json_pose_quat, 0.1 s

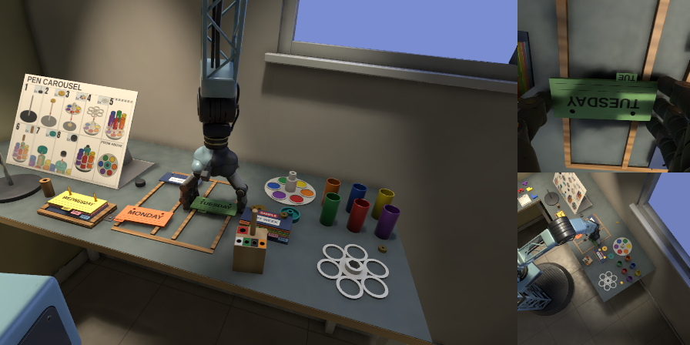R 672 -151 824, 1 0 -100, 18 98 0, 127, tips 0 -76 177, 30 73 178, 0 74 178, -30 71 179. Camera 55 -239 1268, 88 -4 -48, 1 -100 9
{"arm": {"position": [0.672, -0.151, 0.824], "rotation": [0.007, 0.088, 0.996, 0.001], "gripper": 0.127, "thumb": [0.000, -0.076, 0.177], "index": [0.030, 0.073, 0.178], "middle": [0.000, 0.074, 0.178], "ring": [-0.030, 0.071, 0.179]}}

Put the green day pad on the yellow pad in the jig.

{"arm": {"position": [0.672, -0.151, 0.835], "gripper": 0.112, "thumb": [0.000, -0.069, 0.178], "index": [0.030, 0.067, 0.179], "middle": [0.000, 0.069, 0.179], "ring": [-0.030, 0.067, 0.179]}}
